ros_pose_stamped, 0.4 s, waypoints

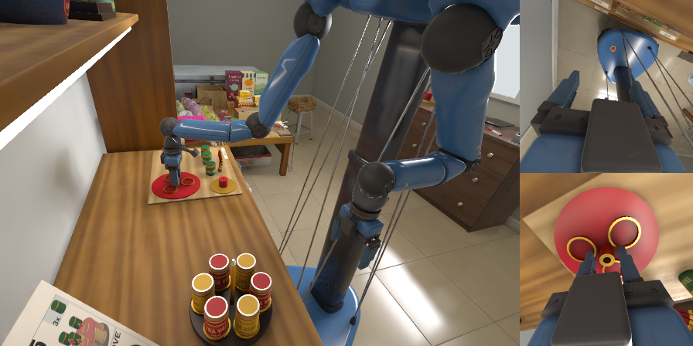R 492 -408 40, 0 0 -100, -37 -93 0, 44. L 165 216 131, 0 0 -100, 0 -100 0, 94. Base. Camera 629 516 645, -42 -74 -53, -89 45 8
right_pose: {position: {x: 0.4922, y: -0.4082, z: 0.0397}, orientation: {x: 0.982, y: -0.187, z: 0.001, w: 0.001}}
right_gripper: {position: 0.0445}
left_pose: {position: {x: 0.1654, y: 0.2159, z: 0.1307}, orientation: {x: 1.000, y: 0.001, z: 0.000, w: 0.000}}
left_gripper: {position: 0.0940}
base: {forward: 0.0000, left: 0.0000, turn_left: 0.000}

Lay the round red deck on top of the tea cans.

right_gripper: {position: 0.0002}
left_pose: {position: {x: 0.1651, y: 0.2157, z: 0.1303}, orientation: {x: 1.000, y: 0.001, z: 0.000, w: 0.000}}
base: {forward: 0.0002, left: -0.0001, turn_left: 0.000}
